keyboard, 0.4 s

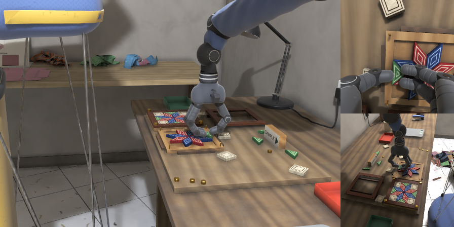R 133 455 1214, 3 100 -2, -98 3 -19, 12, tips 0 -18 158, 15 17 160, -15 16 160. Camera 497, 1 30 95, 100 -3 0

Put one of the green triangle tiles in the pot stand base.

> x3 thumb 0 -4 2 index 0 3 1 middle 0 3 2
